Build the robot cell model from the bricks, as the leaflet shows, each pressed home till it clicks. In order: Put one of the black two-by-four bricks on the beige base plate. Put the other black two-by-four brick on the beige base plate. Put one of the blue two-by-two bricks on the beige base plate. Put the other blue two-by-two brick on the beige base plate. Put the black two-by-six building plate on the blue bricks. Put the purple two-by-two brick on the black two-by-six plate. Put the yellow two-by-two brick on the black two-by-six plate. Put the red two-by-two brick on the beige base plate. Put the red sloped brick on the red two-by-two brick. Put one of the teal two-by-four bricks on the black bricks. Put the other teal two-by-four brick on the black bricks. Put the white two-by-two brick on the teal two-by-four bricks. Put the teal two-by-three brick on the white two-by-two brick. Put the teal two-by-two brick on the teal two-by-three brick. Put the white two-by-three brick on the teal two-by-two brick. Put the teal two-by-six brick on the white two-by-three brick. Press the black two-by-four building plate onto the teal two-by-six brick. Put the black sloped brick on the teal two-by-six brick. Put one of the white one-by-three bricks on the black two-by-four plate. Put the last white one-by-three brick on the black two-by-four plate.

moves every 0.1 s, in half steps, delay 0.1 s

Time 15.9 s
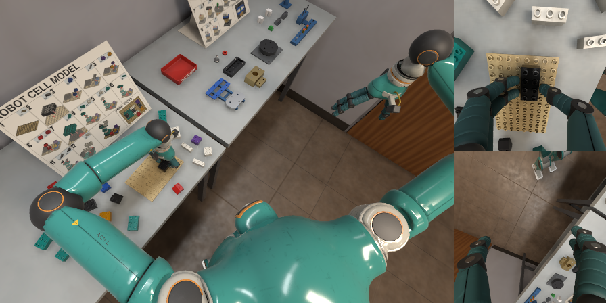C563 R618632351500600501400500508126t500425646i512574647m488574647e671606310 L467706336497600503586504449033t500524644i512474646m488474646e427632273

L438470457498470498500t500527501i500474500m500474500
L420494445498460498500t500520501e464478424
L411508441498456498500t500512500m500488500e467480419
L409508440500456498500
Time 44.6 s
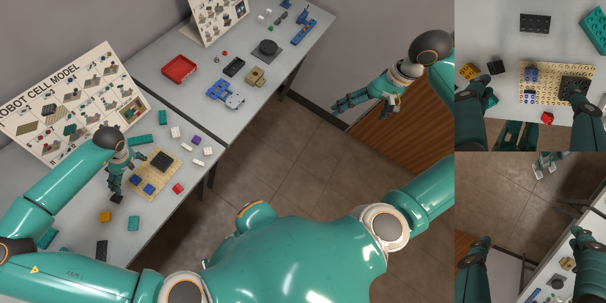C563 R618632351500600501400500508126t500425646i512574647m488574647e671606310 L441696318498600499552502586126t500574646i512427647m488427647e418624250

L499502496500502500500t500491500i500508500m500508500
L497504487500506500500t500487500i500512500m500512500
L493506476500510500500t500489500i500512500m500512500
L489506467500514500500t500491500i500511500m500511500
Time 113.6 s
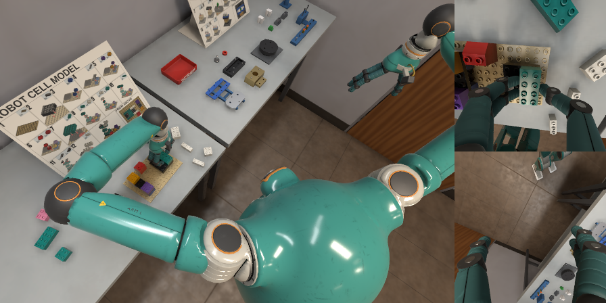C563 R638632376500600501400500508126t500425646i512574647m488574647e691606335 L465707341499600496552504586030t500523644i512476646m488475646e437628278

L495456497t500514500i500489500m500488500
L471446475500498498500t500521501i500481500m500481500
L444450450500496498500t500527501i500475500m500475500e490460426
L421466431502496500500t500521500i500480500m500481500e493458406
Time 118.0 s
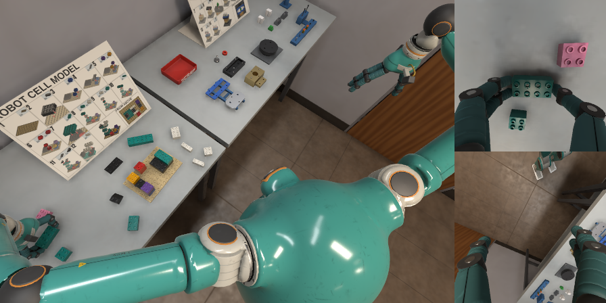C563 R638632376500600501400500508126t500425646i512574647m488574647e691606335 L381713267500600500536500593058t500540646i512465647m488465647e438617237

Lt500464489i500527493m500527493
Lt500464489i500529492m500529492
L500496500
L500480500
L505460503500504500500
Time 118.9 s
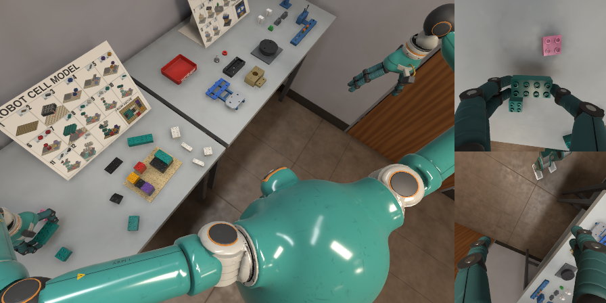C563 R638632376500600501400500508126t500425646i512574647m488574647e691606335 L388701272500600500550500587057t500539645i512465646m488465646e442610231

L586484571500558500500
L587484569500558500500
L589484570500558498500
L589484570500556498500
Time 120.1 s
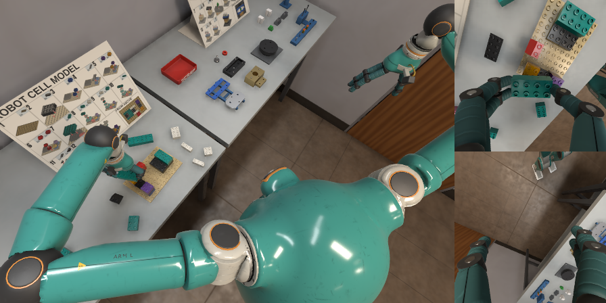C563 R638632376500600500400500508126t500425646i512574647m488574647e691606336 L445690320499600500596500474057t500539645i512465646m488465646e436616250

L566518552500542500500
L546548533500528498500
L521550515500514498500
L505538505
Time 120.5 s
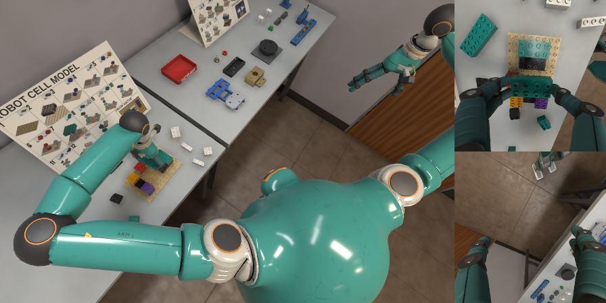C563 R638632376500600501400500508126t500425646i512574647m488574647e691606335 L458696330500600499585500448057t500539645i512465646m488465646e435622262

L500520500
hold
L500500500
hold
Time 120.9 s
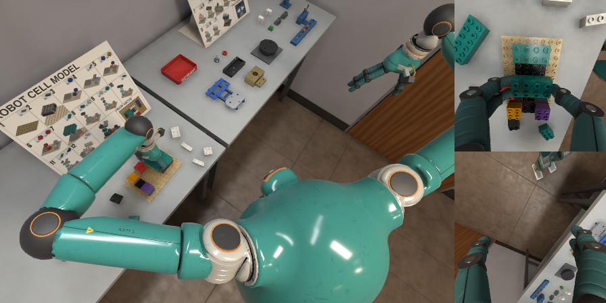C563 R638632376500600501400500508126t500425646i512574647m488574647e691606335 L458700330500600500585500447057t500539645i512465646m488465646e435623262

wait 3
L506512512
L509522523500502502500
L508528520
L506526512500500500500
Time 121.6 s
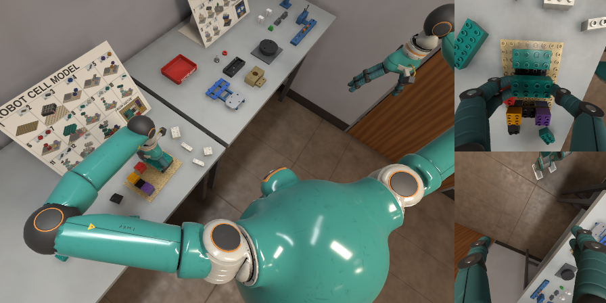C563 R638632376500600501400500508126t500425646i512574647m488574647e691606335 L459703333499600499584500446057t500539645i512465646m488465646e435626267

L503518505
L500510500
L500506500
hold
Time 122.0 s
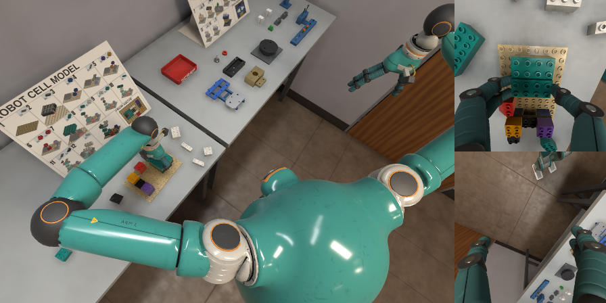C563 R638632376500600501400500508126t500425646i512574647m488574647e691606335 L460706334499600499585500447057t500539645i512465646m488465646e435627268

L502502500
L504502501
L502502502
L497502503
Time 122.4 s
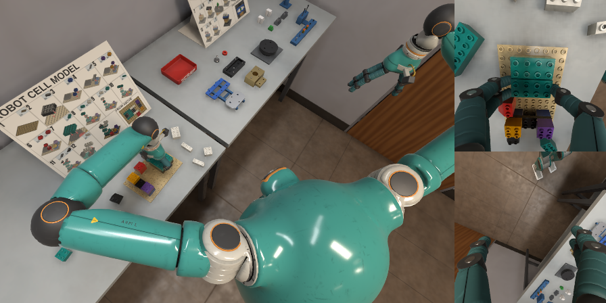C563 R638632376500600501400500508126t500425646i512574647m488574647e691606335 L460706334499600499585500447057t500539645i512465646m488465646e435627268

L496502501
L497502497
L499502496
L503502497
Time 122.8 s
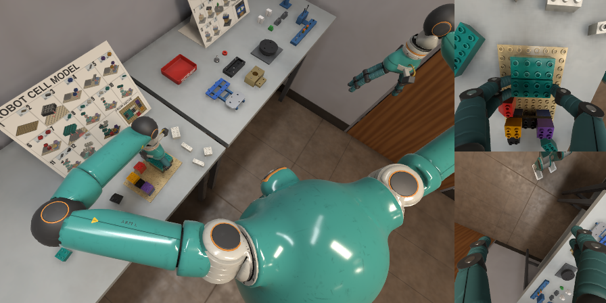C563 R638632376500600500400500508126t500425646i512574647m488574647e691606335 L460706334499600500585500447057t500539645i512465646m488465646e435627268

L502506498
L500510500
L500514500
L500522498
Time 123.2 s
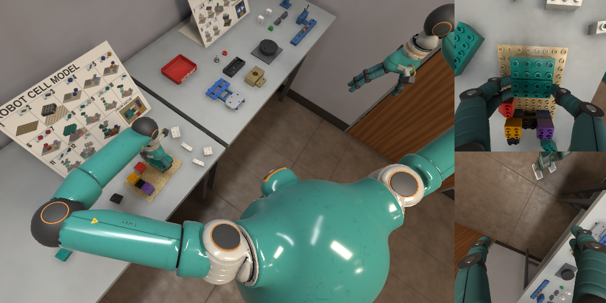C563 R638632376500600501400500508126t500425646i512574647m488574647e691606335 L460707334499600500585501447057t500539645i512465646m488465646e435628268

L501528496
L501530496
hold
hold
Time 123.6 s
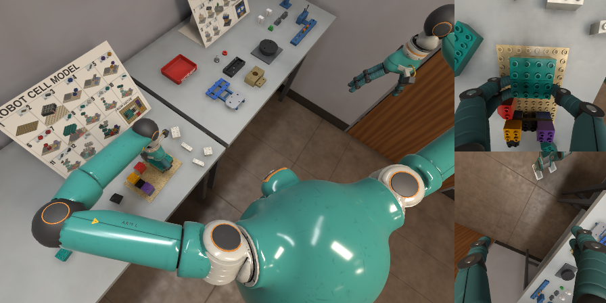C563 R638633376500600500400500508126t500425646i512574647m488574647e691606335 L460708334499600500585501447057t500539645i512465646m488465646e435628268

hold
hold
L500510498t500473493i500522495m500522495
L500498500500500500500t500490499i500508499m500508499
L500496500t500501500i500499500m500499500
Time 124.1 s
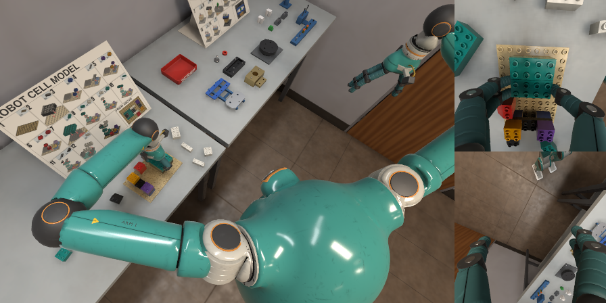C563 R638633376500600500400500508126t500425646i512574647m488574647e691606336 L460707334499600500585501447058t500540645i512465646m488465646e435628268

L500492500t500502500i500498500m500498500
L500474500t500502500i500497500m500497500
L508456502500504500500t500503500i500496500m500496500
L538452513500518500500t500507500i500491500m500490500
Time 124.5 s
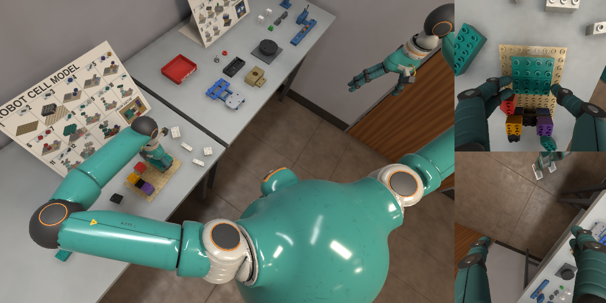C563 R638632376500600501400500508126t500425646i512574647m488574647e691606335 L460702334499600501584501446064t500543645i512462646m488462646e435626267

L574460527498534500500t500505500m500492500e511494552
L602480538498546502500e519506580
L615500543500552502500e527520596
L621510544500556500500e536526605
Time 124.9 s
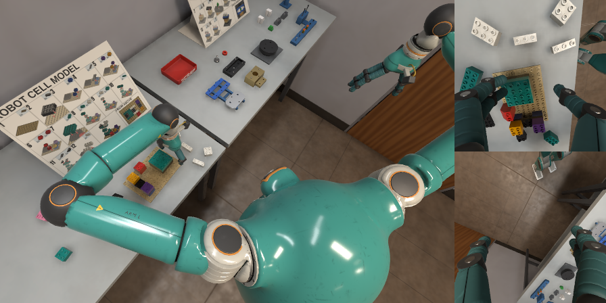C563 R638632376500600501400500508126t500425646i512574647m488574647e691606335 L481697342499600501562501422076t500547645i512454646m488454646e439627282

L622510542498556498500
L612512540498552498500
L595516534500544500500
L563526523500528500500
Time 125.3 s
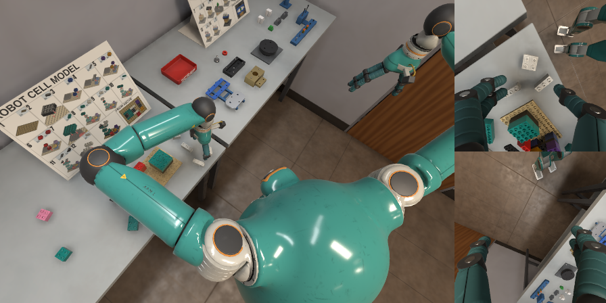C563 R638632376500600501400500508126t500425646i512574647m488574647e691606335 L505700351499600500528500404076t500547645i512454646m488454646e449633304

L528530511500512498500
L508522502500504498500
hold
hold
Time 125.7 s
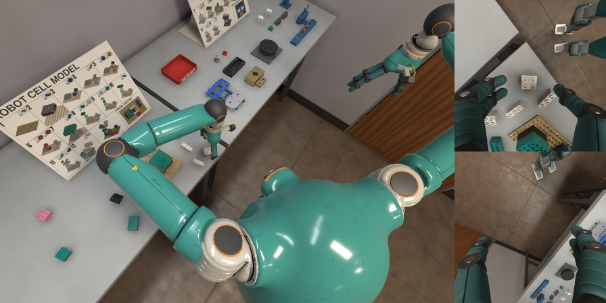C563 R638632376500600501400500508126t500425646i512574647m488574647e691606335 L509704352500600500522500402076t500547645i512454646m488454646e452636307

hold
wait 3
L494510501t500494500i500505500m500505500
L487522501
L488532499t500494500i500505500m500505500
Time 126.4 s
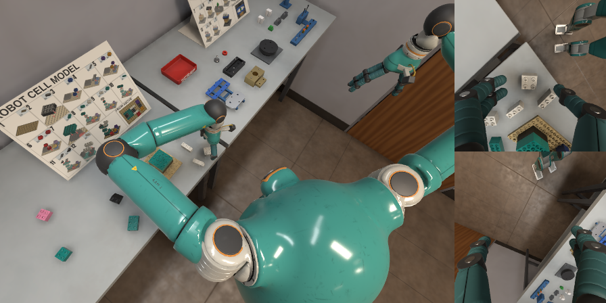C563 R638632376500600501400500508126t500425646i512574647m488574647e691606335 L508705353500600500522500402072t500545645i512456646m488456646e451637306

L494536501t500495500i500505500m500505500
L498530502t500495500i500505500m500505500
L500522500t500495500i500505500m500505500
L500510500t500495500i500505500m500505500
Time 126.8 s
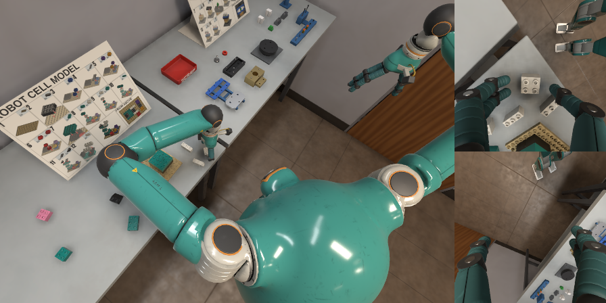C563 R638632376500600501400500508126t500425646i512574647m488574647e691606335 L507712353500600500522500402060t500539645i512461646m488462646e451640306

Lt500496500i500505500m500505500
Lt500496500i500505500m500505500
Lt500496500i500505500m500505500
Lt500496500i500505500m500505500
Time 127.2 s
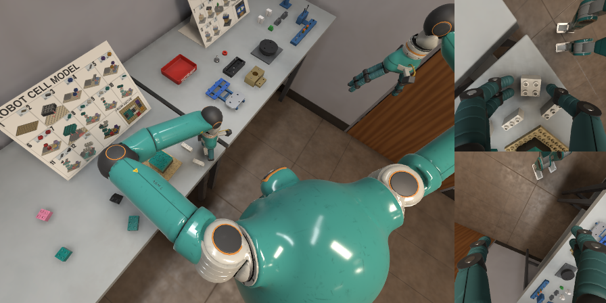C563 R638632376500600501400500508126t500425646i512574647m488574647e691606335 L507713353500600500522500402049t500534645i512467646m488467646e451640306

Lt500496500i500505500m500505500
Lt500496500i500505500m500505500
Lt500496500i500505500m500505500
Lt500496500i500505500m500505500
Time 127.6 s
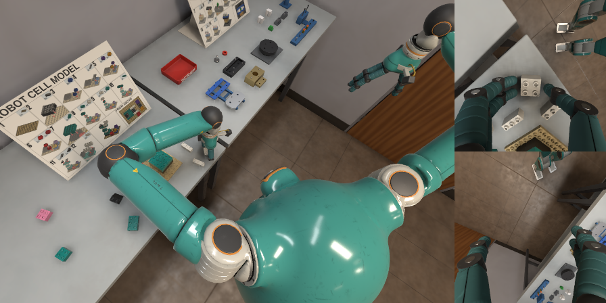C563 R638632376500600501400500508126t500425646i512574647m488574647e691606335 L507713353500600500522500402039t500529645i512472646m488473646e451640306

Lt500496500i500505500m500505500
Lt500496500i500505500m500505500
Lt500496500i500505500m500505500
Lt500499500i500505500m500505500
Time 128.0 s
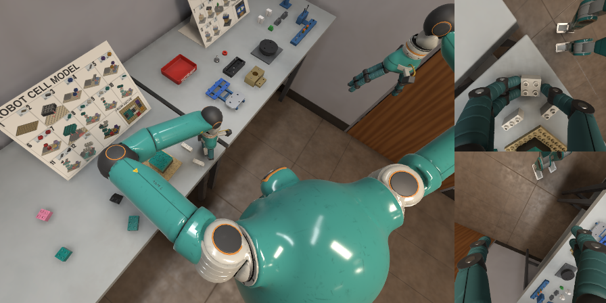C563 R638632376500600501400500508126t500425646i512574647m488574647e691606335 L507713353500600500522500402029t500525645i512479647m488479647e451640306

Lt500495499i500504499m500504499
Lt500482493i500513495m500513495
Lt500470486i500521491m500521491
L500498500t500468484i500524490m500524490
L500478500t500468485i500524490m500525490
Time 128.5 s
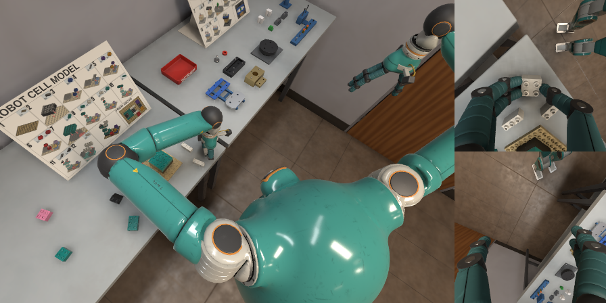C563 R638632376500600501400500508126t500425646i512574647m488574647e691606335 L507713353500600500522500402025t500522644i512480646m488480646e451640306

L494456499500498500500t500469485
L466442488500486500500i500525490
L434438475500468500500m500525489
L408452465500454500500e453454419
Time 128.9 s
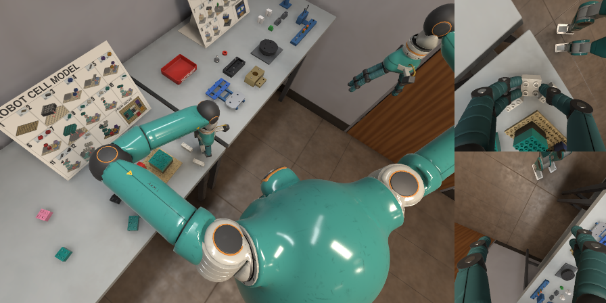C563 R638632376500600501400500508126t500425646i512574647m488574647e691606335 L499701350500600500534500406025t500522644i512480646m488480646e446633299

L390466459498446500500
L383472457498444500500
L383476457500444500500
L390480461500448500500
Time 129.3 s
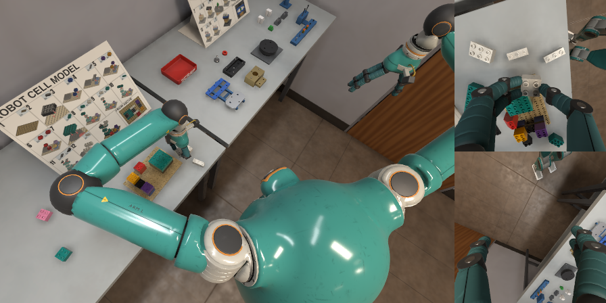C563 R638632376500600500400500508126t500425646i512574647m488574647e691606335 L474694340500600500569500428025t500522644i512480646m488480646e437625277

L407488466500454500500
L439508478500470500500
L470522489500486500500
L490518498500496502500
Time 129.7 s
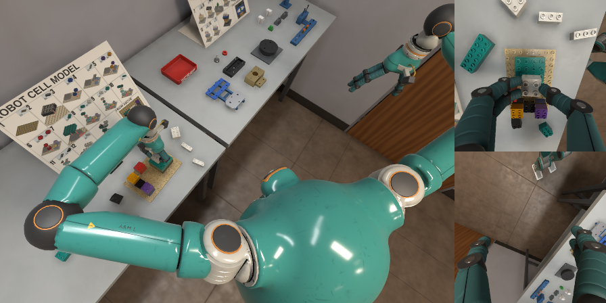C563 R638632376500600501400500508126t500425646i512574647m488574647e691606335 L460695335500600500584500446025t500522644i512480646m488480646e435623266

hold
hold
hold
hold
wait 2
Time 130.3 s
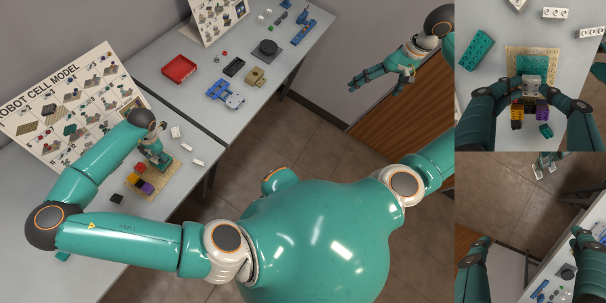C563 R638632376500600501400500508126t500425646i512574647m488574647e691606335 L460696335500600500584500447025t500522644i512480646m488480646e435624266

L508508508
L513518515502498502500
L511522513
L506518508502500502500
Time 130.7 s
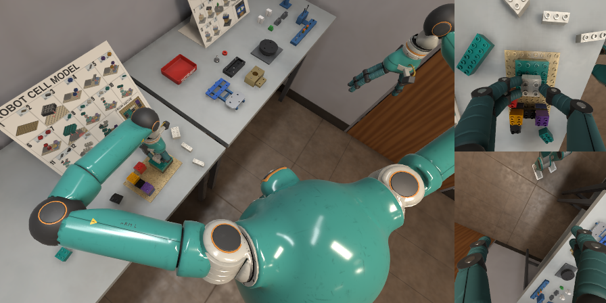C563 R638632376500600500400500508126t500425646i512574647m488574647e691606335 L462699337499600501585502447025t500522644i512480646m488480646e435626269

L503512505
L502508500
L500506500
hold
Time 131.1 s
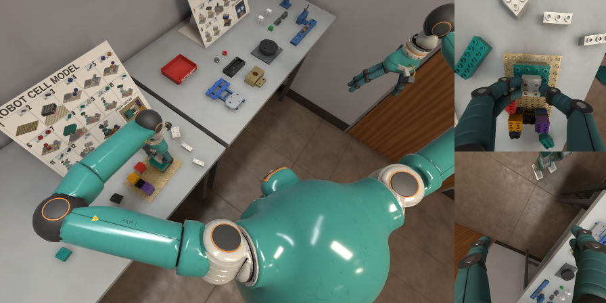C563 R638632376500600501400500508126t500425646i512574647m488574647e691606335 L462701337498600501585503447025t500522644i512480646m488480646e435627270

L502502500
hold
L502502502
L497502503
L496502499
L497502495
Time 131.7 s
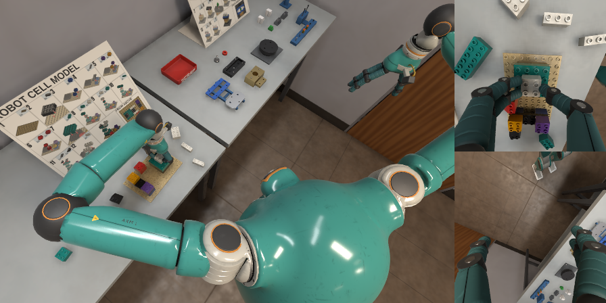C563 R638632376500600501400500508126t500425646i512574647m488574647e691606335 L462701338498600501585503447025t500522644i512480646m488480646e435627270

L501502496
L503504497
L502506498e501496504
L502508500
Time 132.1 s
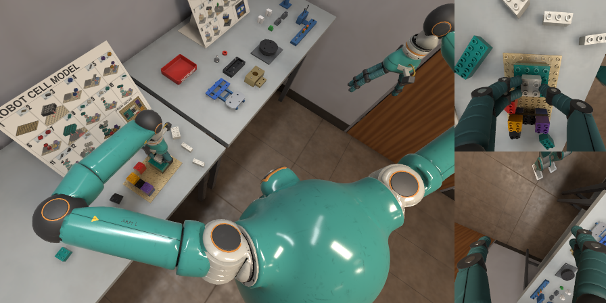C563 R638632376500600501400500508126t500425646i512574647m488574647e691606335 L462701337498600501585503447025t500522644i512480646m488480646e435626270

L500512500
L500516498
L500520498
L500518498
